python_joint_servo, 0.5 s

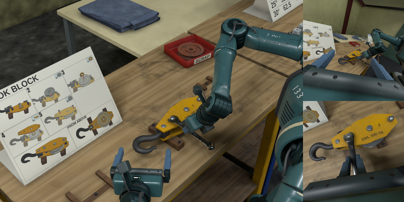R joints 94 2 -104 105 -115 98 133, 419 9 92, 48 -28 -83, -49 -87 0, 17. L joints 15 47 18 95 -53 86 -54, 438 320 261, 28 -96 -7, -95 -29 7, 110. Torso joints 411. Base. Camera 141 945 996, 31 -71 -63, -91 -40 0
right.servo_j([1.634, 0.038, -1.820, 1.828, -2.000, 1.719, 2.320])
right.gripper.move(0.017)
left.servo_j([0.257, 0.827, 0.311, 1.660, -0.918, 1.503, -0.945])
left.gripper.move(0.110)
torso.move(0.411)
base.move(0.000, 0.000, 0.000)

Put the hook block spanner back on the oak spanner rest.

right.servo_j([1.632, 0.016, -1.810, 1.877, -1.989, 1.750, 2.369])
right.gripper.move(0.000)
